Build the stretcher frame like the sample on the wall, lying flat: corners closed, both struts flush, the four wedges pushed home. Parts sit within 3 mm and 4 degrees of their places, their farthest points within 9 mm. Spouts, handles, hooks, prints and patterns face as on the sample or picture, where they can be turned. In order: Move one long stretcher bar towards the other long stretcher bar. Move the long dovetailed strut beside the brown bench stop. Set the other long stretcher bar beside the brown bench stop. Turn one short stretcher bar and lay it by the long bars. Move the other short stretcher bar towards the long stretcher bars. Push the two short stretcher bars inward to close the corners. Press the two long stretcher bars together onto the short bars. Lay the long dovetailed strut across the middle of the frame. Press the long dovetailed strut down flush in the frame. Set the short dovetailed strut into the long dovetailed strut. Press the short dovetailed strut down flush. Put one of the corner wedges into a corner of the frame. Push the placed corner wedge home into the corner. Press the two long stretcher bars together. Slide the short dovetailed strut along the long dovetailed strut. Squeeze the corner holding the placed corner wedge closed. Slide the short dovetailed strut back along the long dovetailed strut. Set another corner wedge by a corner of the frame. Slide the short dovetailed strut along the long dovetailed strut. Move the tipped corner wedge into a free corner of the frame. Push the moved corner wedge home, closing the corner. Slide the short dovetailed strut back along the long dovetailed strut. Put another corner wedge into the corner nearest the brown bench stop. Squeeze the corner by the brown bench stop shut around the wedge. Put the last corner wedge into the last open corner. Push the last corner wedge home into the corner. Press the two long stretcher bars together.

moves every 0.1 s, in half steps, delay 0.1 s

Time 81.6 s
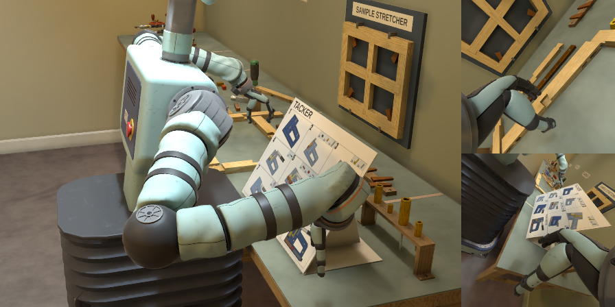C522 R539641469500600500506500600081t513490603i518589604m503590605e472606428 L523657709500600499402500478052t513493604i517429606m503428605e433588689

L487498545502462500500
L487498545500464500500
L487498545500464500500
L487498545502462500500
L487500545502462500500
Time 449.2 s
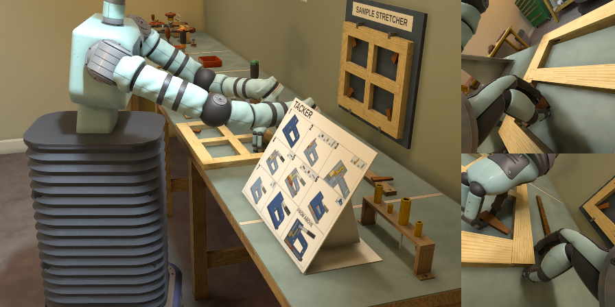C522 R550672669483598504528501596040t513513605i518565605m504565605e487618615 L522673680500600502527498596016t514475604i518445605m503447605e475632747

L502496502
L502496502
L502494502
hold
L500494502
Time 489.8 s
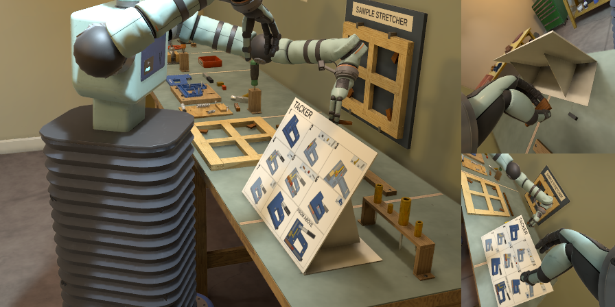C522 R514564543500600500568500573052t513507605i517572605m503572605e440555503 L570627620493600499526502596017t513477605i518447605m504448605e524590684

R535486562t500501500i501498500 L453486558499500496500t502483494i499511496m500505498
R547484578t500502500i500498500 L439482574499502494500t502481494i499512496m500506498
R552484585t500511498i500492499m500494499 L428486580501506494500t502479492i499513495m500507497
R550488586500498500500t500503500i500496500m500495500 L426492576501512496500t502478492i500514495
R542502587500492498500t500501500m500498500 L434502561500524498500
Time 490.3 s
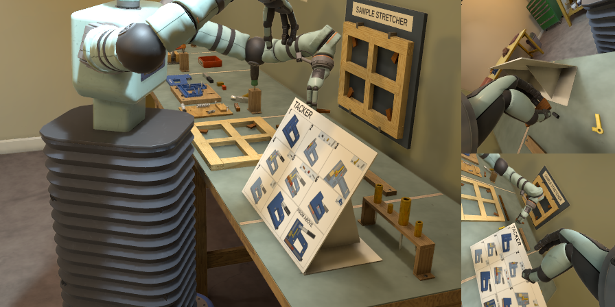C522 R526561562499600500568501573039t513514604i517565605m503567605e457554508 L555623638499600500529500596016t513476604i517447605m503448605e519597709

R527518589499484496500t500506500i500495500m500496500 L445514544500534500500
R502542579497476495500t500499500i500500501m500499500 L455520530500538502500
R480560568497470493500t500499500i500501500 L463522521500538502500
R465566558497466493500 L467524519502538502500
R460566551497464493500 L467524519502536502500t501485495i499510496m501505498
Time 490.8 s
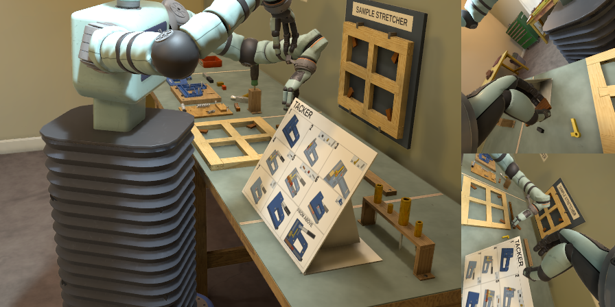C522 R529572583503600497551501586037t513515605i518564606m503565605e472559517 L543629648500600499558501582016t513476604i518447605m503448605e514600720

R458568548497464493500 L465522519500536502500
R458570550499466496500 L465522519500536502500
R460570551499466496500e514562516 L467524517500536500500i500510497
R460568551499466494500e515564522 L467524517500536500500
R460568551499464494500e515562524 L467522517502538500500
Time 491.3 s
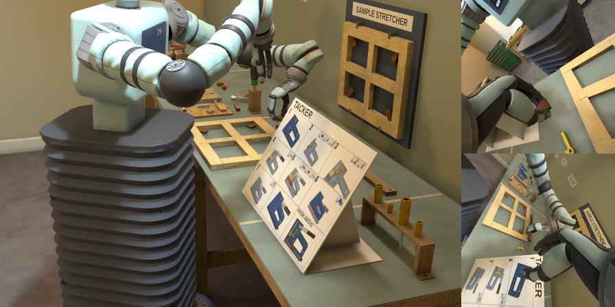C522 R520590596509599496523501597038t513514605i518565605m503565605e475574519 L535635652499600499580501560016t513476604i517447605m504448605e512602721

R458568548499464494500e512562526 L467522517502538500500
R458568548499466494500e510562530 L467522519500536502500
R460568549499466494500e507562533 L467522519500536502500
R460568549499466494500 L467522519502536500500
R458570548501466494500 L465524517502536500500
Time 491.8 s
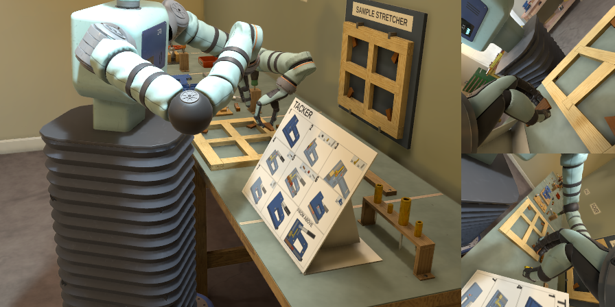C522 R510610610516599499490502599038t513514605i518565605m503565605e478591526 L526642658498600500596501528016t513476604i517447605m504448605e511604722

R458568548501464494500 L467524517500536500500
R460568549501464492500 L467522517500536502500e500498500
R460568549503466492500 L467522517502536502500e504492501
R460568549503466494500 L467522517502536500500e506490501
R460568549503466494500 L467522517500536500500e502496502
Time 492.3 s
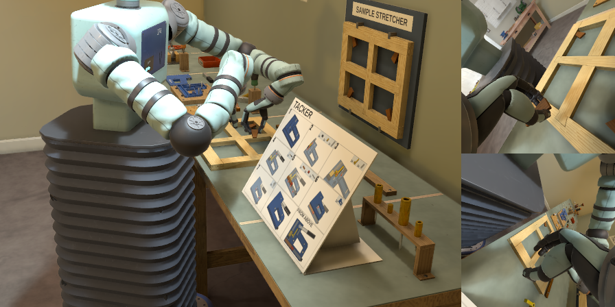C522 R498632625522597508455503589038t513514605i518565605m503565605e477608537 L516650663498600501599502490016t513476604i517447605m504448605e510604722

R461568547503466494500 L467522517500536500500e502498500
R461570547503466492500 L465524517500536500500e502496500
R461568547503466492500 L467524517502536500500e504494499
R463564545505468495500 L467522517502536500500e503496496
R466558541505470497500 L467522517500536500500
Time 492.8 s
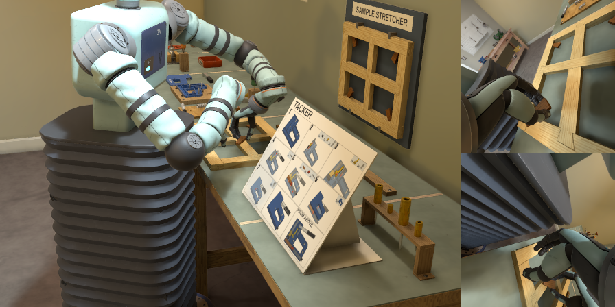C522 R489650638524596517431505572038t513514605i518565605m503565605e472622550 L509657668499600502591502460016t513476604i517447605m504448605e511603723

R473544532503476496500 L467520517500534500500
R481528521503484496500 L469520516502532500500
R491512509 L476514511502526500500e503500494
R496502499 L483508506500516502500e507494497
R498498498 L493502503500508500500
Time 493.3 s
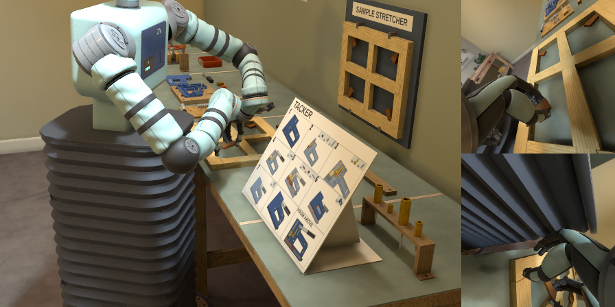C522 R483661646522595524418505557038t513514605i518565605m503565605e469628558 L501663673499600503575503433016t513476604i517447605m504448605e510604723

hold
hold
L496498499
hold
hold
R498498498 L499498496
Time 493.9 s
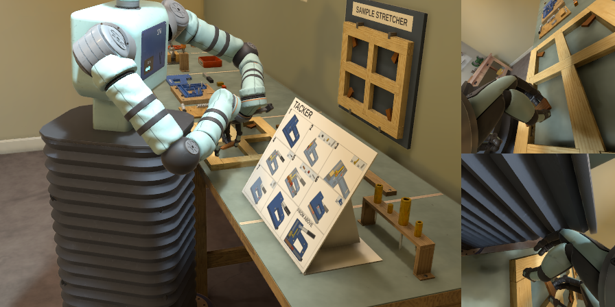C522 R483661646522595524418505558038t513514605i518565605m503565605e469628558 L500664673499600503572503431016t513476604i517447605m504448605e510604723

R499498496
hold
L496496497
hold
hold
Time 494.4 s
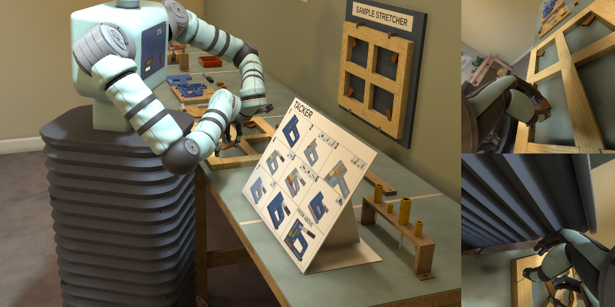C522 R483661646522595524418505558038t513514605i518565605m503565605e469628557 L500664673499600503572503431016t513476604i517447605m504448605e511604722

R494512497 L498510498497500504500
R493528495e478516501 L498522498495500505500
R493534495e477518503 L498522500495500503500
R494532497e481514503 L498520500
R496528499e485512504 L498520498
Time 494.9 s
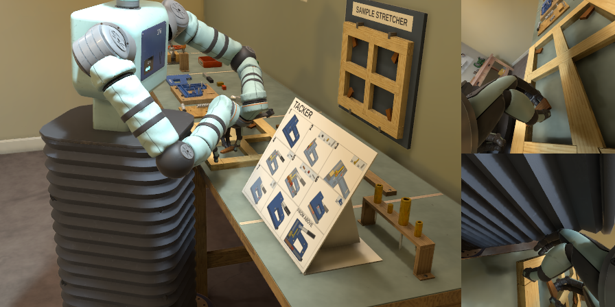C522 R482667645522595524418505558038t513514605i518565605m503565605e465630557 L500668672496600501572503431016t513476604i517447605m504448605e508608722

R496522499e489510504 L496516497
R498512500e493506503 L498508500500502500500
R498502500
hold
hold
